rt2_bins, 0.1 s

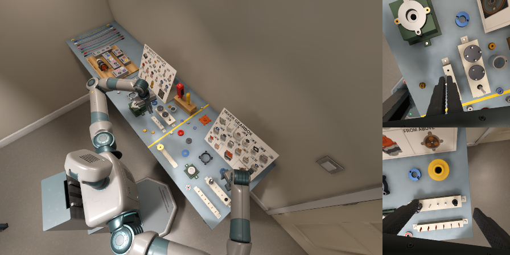R 603 -239 152, 0 0 -100, 0 -100 0, 128. L 373 468 130, 0 0 -100, 100 9 0, 5. Base. Camera 345 -317 1173, 20 45 -87, 91 -42 -1

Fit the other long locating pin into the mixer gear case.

0 128 128 128 128 128 128 0 120 144 130 128 128 128 255 128 128 128
